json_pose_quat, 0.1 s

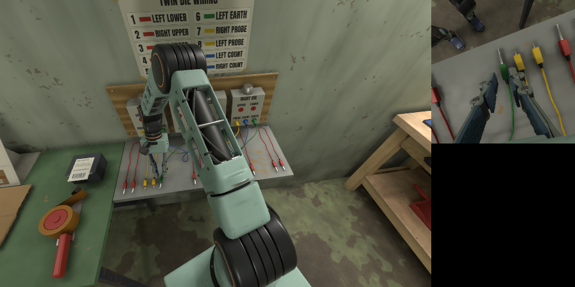R 511 72 44, -25 15 -95, 45 89 2, 23. Camera -12 95 749, 58 -34 -74, -50 -87 0
{"arm": {"position": [0.511, 0.072, 0.044], "rotation": [0.143, -0.226, -0.963, -0.046], "gripper": 0.023}}

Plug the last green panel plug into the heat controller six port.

{"arm": {"position": [0.511, 0.072, 0.030], "rotation": [0.142, -0.225, -0.963, -0.046]}}
